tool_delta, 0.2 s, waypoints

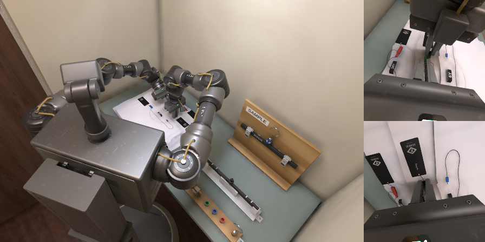R -8 976 854, 0 100 0, -76 0 -65, 8. L -33 961 906, 53 57 -62, -76 0 -65, 5. Base. Camera 1005, 2 77 64, 100 -3 0

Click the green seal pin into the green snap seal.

R501500494500500500492 L502504504500500500495 B500500500
